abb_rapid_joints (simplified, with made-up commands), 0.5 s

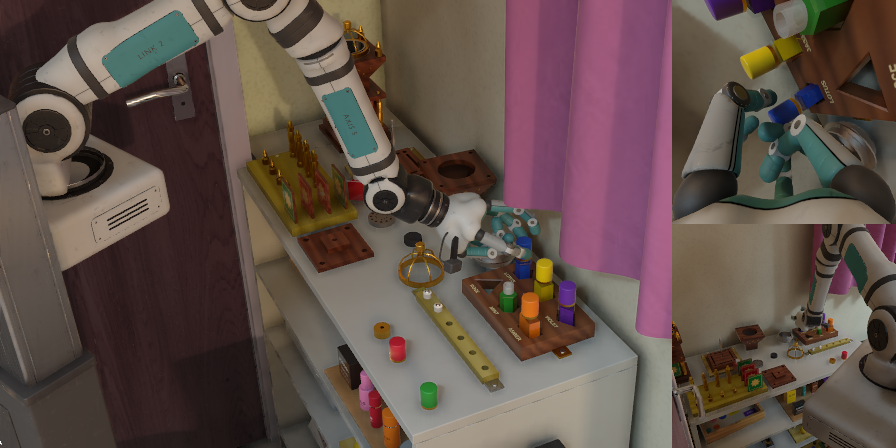R joints 36 57 104 13 -40 -113, 598 -441 85, 59 -61 -53, 57 78 -26, 31, tips 0 -26 147, -22 7 87, -9 -14 111, -16 22 147, -39 -13 146. Torso joints 766. Base. Camera -594 -1286 1115, 57 61 -55, 69 -72 -8
MoveAbsJ [36.4,57.3,104.1,13.0,-39.7,-112.9], v10, fine, tool0;
g_MoveTo 30.8;
Set_thumb [0.0,-26.4,146.7];
Set_index [-21.5,7.3,87.2];
Set_middle [-9.4,-14.1,111.4];
Set_ring [-15.7,21.7,146.6];
Set_little [-38.7,-13.0,146.5];
Set_torso [766.2];
Set_base [0.0,0.0,0.0];

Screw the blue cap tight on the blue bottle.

MoveAbsJ [48.4,58.8,100.0,-40.7,-40.5,-91.8], v500, fine, tool0;
g_MoveTo 32.3;
Set_thumb [0.0,-26.6,146.7];
Set_index [-20.1,6.6,93.4];
Set_middle [-11.5,-16.4,104.8];
Set_ring [-16.4,22.5,146.8];
Set_little [-38.6,-13.0,146.4];
